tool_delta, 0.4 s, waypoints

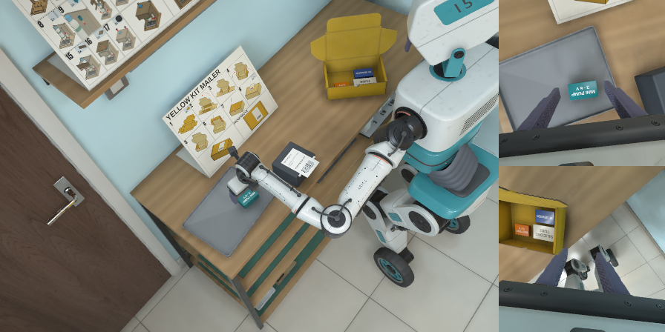R 438 1218 1259, -17 98 0, 98 17 -1, 59. L -221 1330 769, -19 96 21, 75 0 66, 94. Base. Camera 1400, -13 83 54, 99 15 0

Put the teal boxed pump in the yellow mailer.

R500500500 L484499546 B500500500
